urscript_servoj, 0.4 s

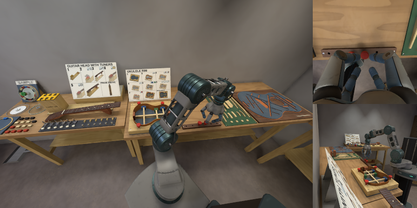R joints 29 68 22 95 0 63 71, 157 -481 99, 0 0 -100, -98 -21 0, 41, tips 0 -30 157, 31 0 157, 0 30 158, -30 0 157. Torso joints 576. Base. Head -37 43. Camera 6 113 693, 58 -44 -68, -61 -80 0
servoj([0.5098, 1.1831, 0.3789, 1.6612, -0.0045, 1.0996, 1.2372])
rq_move(189)
set_thumb([0.000, -0.030, 0.157])
set_index([0.031, 0.000, 0.157])
set_middle([0.000, 0.030, 0.158])
set_ring([-0.030, 0.000, 0.157])
set_torso([0.576])
set_base([0.000, 0.000, 0.0000])
set_head([-0.6500, 0.7522])

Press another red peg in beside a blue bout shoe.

servoj([0.4972, 1.1804, 0.4140, 1.6774, -0.0032, 1.0456, 1.2495])
rq_move(188)
set_base([0.000, 0.000, 0.0002])
